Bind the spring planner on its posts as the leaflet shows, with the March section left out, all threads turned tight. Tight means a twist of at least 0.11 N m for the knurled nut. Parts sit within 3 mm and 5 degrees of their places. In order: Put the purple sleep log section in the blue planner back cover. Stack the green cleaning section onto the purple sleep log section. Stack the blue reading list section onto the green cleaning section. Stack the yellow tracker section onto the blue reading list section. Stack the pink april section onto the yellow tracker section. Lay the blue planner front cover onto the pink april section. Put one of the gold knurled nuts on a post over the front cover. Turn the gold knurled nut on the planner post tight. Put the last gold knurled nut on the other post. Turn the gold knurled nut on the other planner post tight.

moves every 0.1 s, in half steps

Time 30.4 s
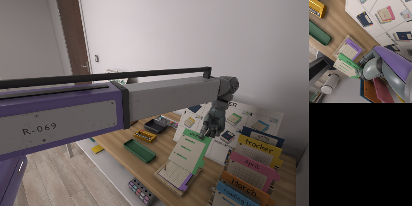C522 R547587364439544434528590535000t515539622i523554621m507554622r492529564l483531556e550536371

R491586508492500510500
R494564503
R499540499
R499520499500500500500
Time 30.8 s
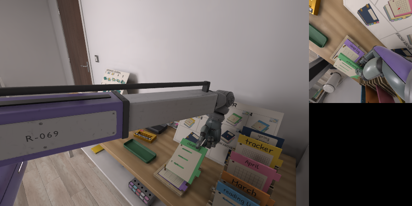C522 R546598365438541433525591532000t515539622i523554621m506554622r492529564l483531556e551549374

R500506497
hold
hold
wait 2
R499498499
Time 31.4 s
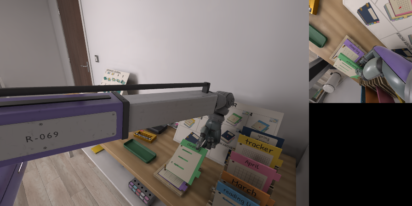C522 R546599365438540433525591532000t515539622i523554621m506554622r492529564l483531556e551550374

R490500501500502497500
R474504507496508493500
R464510511495510491500
R464516511493510493500t501517493i499495498
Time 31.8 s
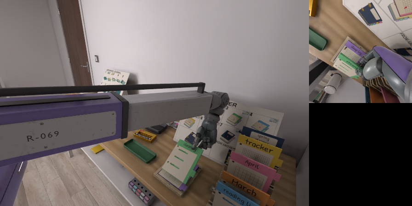C522 R541600367436542435530591529000t515539622i523554621m506554622r492529564l483531556e547551375

R477518507496508496500
R489516502
R497512500
R500512500
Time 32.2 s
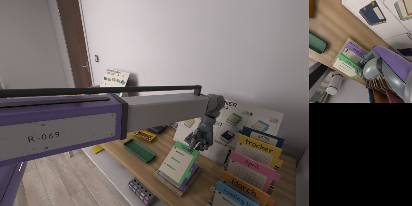C522 R539604368435541436532591526000t515539622i523554621m506554622r492529564l483531556e544554376

R506518503
R510528508
R511532509
R507528507
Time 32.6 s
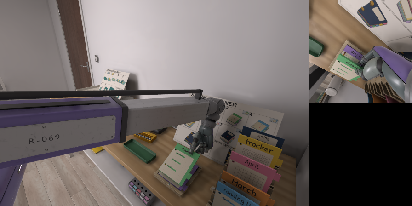C522 R541609369435541436532591526000t514539622i523554621m507554622r492529564l483531556e546558377

R504522504
R503522503501500499500
R504518502
hold
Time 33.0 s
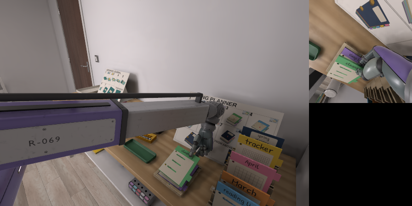C522 R541613370435542436532591527000t514539622i523554621m507555623r492529564l483531556e547562378

hold
R499498499t503517493m499490496
hold
hold
R500506497
